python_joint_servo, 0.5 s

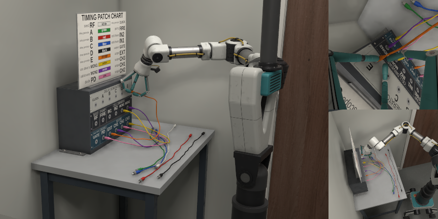R joints 101 53 -100 95 72 -67 -75, 757 -345 188, 50 -4 -87, -44 85 -29, 18, tips 0 -18 167, 14 8 167, -7 10 165. Torso joints 372. Base. Camera -413 1269 656, 50 -83 -26, -85 -52 2
arm.servo_j([1.755, 0.932, -1.745, 1.666, 1.253, -1.166, -1.301])
arm.gripper.move(0.018)
arm.move_thumb(0.000, -0.018, 0.167)
arm.move_index(0.014, 0.008, 0.167)
arm.move_middle(-0.007, 0.010, 0.165)
torso.move(0.372)
base.move(0.000, 0.000, 0.000)

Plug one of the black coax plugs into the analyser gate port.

arm.servo_j([1.880, 0.957, -1.743, 1.709, 1.434, -1.314, -1.202])
arm.gripper.move(0.027)
arm.move_index(0.016, 0.009, 0.167)
arm.move_middle(-0.019, 0.009, 0.168)
torso.move(0.364)
base.move(0.000, 0.000, -0.001)
